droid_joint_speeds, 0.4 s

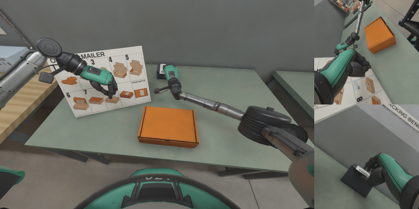R joints 57 25 -79 72 -52 -42 114, 702 -54 923, 82 11 -57, 56 11 82, 23, tips 15 27 124, 21 65 125, 4 65 125, -12 66 122, -27 68 109. L joints 42 59 -30 110 99 -84 -48, 423 208 997, 0 0 -100, -9 100 0, 0, tips 13 -51 121, 22 -49 125, 2 -49 125, -13 -51 122, -27 -53 109. Torso joints 291. Base. Head 0 48. Camera 112 0 1338, 61 0 -79, 0 -100 0

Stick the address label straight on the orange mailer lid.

[0.00, 0.00, 0.00, 0.00, 0.00, 0.00, 0.00, 0.90, 0.000, 0.008, 0.000, 0.000, -0.015, 0.000, 0.000, -0.015, 0.000, 0.000, -0.015, 0.000, 0.000, -0.015, 0.000, 0.00, 0.00, 0.00, 0.00, 0.00, 0.00, 0.00, 1.00, 0.000, 0.000, 0.000, 0.000, 0.000, 0.000, 0.000, 0.000, 0.000, 0.000, 0.000, 0.000, 0.000, 0.000, 0.000, 0.000, 0.000, 0.000, 0.000, 0.00, 0.00]
